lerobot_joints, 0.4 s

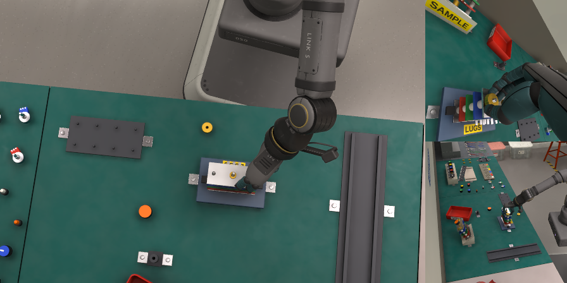R joints -67 12 -52 108 -32 44 64, 499 66 112, -2 -12 -99, 88 -48 4, 15, tips 10 29 103, 18 56 105, 3 57 105. Torso joints 429. Base. Camera 703 50 1344, -20 -6 -98, -27 96 -1
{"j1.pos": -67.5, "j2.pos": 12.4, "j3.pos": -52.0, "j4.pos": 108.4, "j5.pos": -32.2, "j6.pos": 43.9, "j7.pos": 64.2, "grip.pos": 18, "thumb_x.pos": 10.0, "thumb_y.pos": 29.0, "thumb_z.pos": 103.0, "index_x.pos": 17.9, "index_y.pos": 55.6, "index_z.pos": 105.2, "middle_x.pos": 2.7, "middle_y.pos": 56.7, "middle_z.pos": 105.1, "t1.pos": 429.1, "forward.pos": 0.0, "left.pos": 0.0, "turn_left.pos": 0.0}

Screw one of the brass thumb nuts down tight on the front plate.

{"j1.pos": -67.9, "j2.pos": 13.6, "j3.pos": -52.6, "j4.pos": 107.7, "j5.pos": -31.4, "j6.pos": 46.5, "j7.pos": 66.4, "grip.pos": 0, "thumb_x.pos": 14.9, "thumb_y.pos": 49.6, "thumb_z.pos": 93.7, "index_x.pos": 17.0, "index_y.pos": 36.6, "index_z.pos": 98.2, "middle_x.pos": 3.7, "middle_y.pos": 46.7, "middle_z.pos": 101.1, "t1.pos": 429.0, "forward.pos": 0.0, "left.pos": 0.0, "turn_left.pos": 0.0}
